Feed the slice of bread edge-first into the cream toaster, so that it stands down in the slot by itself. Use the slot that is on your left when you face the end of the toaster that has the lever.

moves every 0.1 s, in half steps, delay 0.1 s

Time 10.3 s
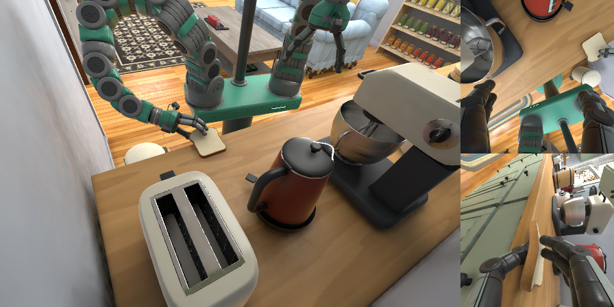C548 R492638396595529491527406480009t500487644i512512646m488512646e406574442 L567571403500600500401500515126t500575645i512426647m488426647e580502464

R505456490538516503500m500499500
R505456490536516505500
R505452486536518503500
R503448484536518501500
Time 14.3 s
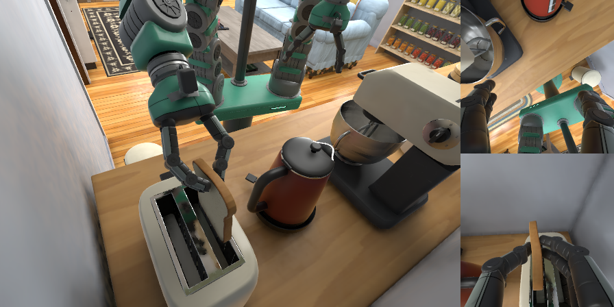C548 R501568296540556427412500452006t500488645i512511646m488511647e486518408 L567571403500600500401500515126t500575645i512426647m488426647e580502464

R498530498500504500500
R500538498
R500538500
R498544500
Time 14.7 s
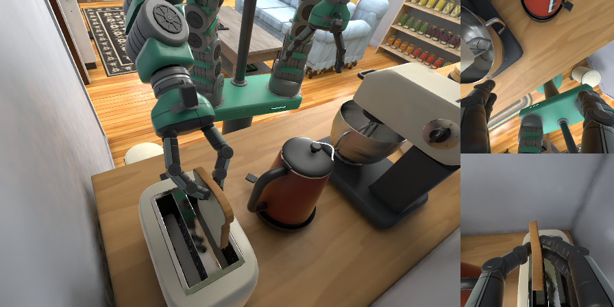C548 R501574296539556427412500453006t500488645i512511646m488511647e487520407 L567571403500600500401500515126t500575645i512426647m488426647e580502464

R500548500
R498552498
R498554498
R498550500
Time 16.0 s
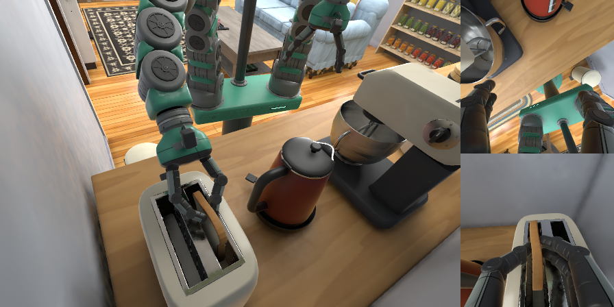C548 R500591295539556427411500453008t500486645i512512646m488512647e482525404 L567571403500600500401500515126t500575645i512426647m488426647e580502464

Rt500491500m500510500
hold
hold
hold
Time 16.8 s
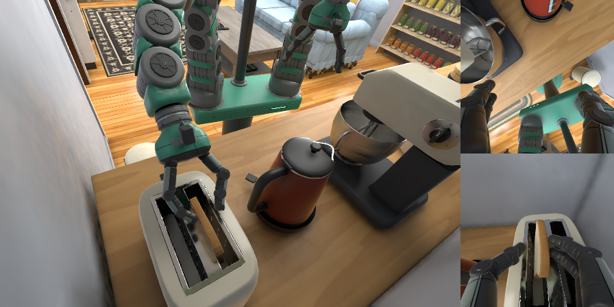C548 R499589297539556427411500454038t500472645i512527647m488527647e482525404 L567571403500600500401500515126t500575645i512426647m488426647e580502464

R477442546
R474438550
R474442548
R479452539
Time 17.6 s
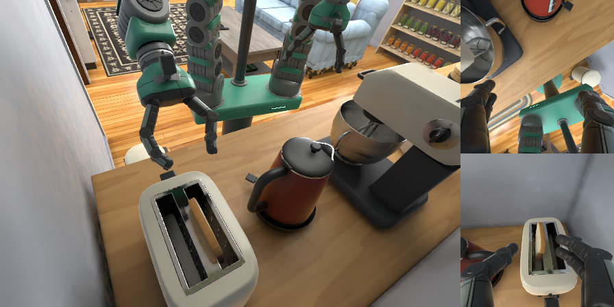C548 R492571311538556426411500454060t500461645i512538647m488538647e482515421 L567571403500600500401500515126t500575645i512426647m488426647e580502464

hold
hold
hold
hold
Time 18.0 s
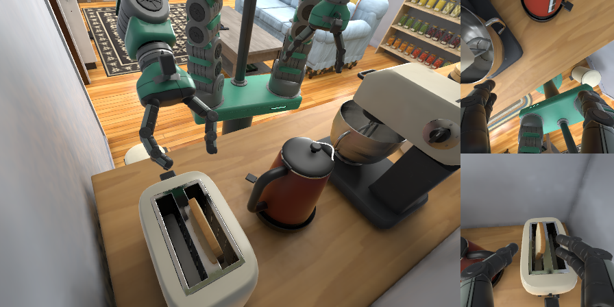C548 R492571311539556427411500454060t500461645i512538647m488538647e482515421 L567571403500600500401500515126t500575645i512426647m488426647e580502464

hold
hold
hold
hold
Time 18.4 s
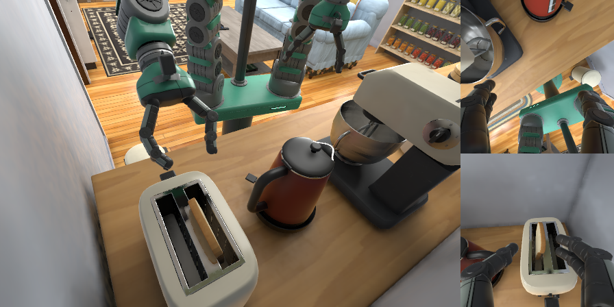C548 R492571311539556427411500454060t500461645i512538647m488538647e482515421 L567571403500600500401500515126t500575645i512426647m488426647e580502464

done
